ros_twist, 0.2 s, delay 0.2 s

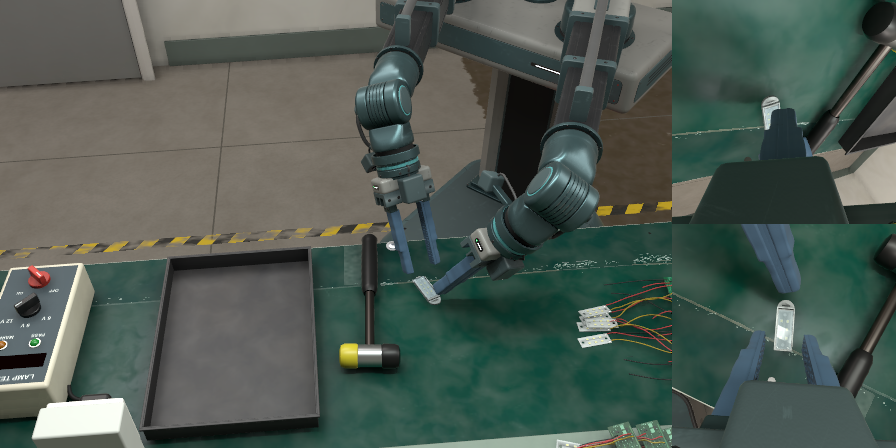R 681 223 43, 21 47 -86, 91 -40 0, 34. L 703 281 47, 19 -50 -84, 88 -30 38, 0. Camera 1289 630 789, -53 -51 -68, -66 75 -4

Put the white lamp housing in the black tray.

right_twist: {linear: {x: -0.001, y: 0.002, z: -0.064}, angular: {x: 0.00, y: 0.00, z: 0.00}}
right_gripper: {position: 0.034}
left_twist: {linear: {x: -0.001, y: -0.001, z: -0.064}, angular: {x: 0.00, y: 0.00, z: 0.00}}
left_gripper: {position: 0.000}
